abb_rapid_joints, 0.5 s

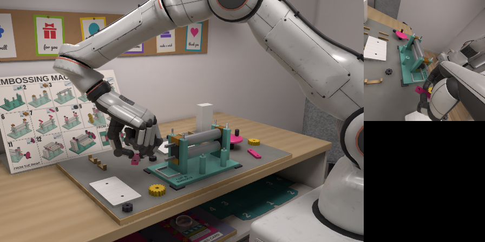R joints -31 42 75 -56 125 119, 545 211 81, -2 -2 -100, -65 -76 3, 2, tips 24 48 155, 26 81 157, 9 62 91, -14 59 81, -31 59 73. Torso joints 518. Base. Camera -160 634 415, 75 -61 -27, -63 -78 2
MoveAbsJ [-30.6,41.6,74.8,-55.9,125.2,118.8], vmax, fine, tool0;
g_MoveTo 2.2;
Set_thumb [24.3,48.3,154.8];
Set_index [25.5,81.5,157.3];
Set_middle [9.3,62.2,90.9];
Set_ring [-13.9,58.7,81.1];
Set_little [-30.9,58.9,73.5];
Set_torso [517.8];
Set_base [0.0,0.0,0.0];

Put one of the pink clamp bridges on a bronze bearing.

MoveAbsJ [-30.3,25.4,87.4,-65.9,121.9,101.5], vmax, fine, tool0;
g_MoveTo 0.2;
Set_thumb [25.2,54.9,152.1];
Set_index [26.5,75.2,154.0];
Set_middle [9.3,63.2,89.8];
Set_ring [-14.5,59.8,80.0];
Set_little [-30.7,59.4,72.4];
Set_base [0.0,0.2,0.0];
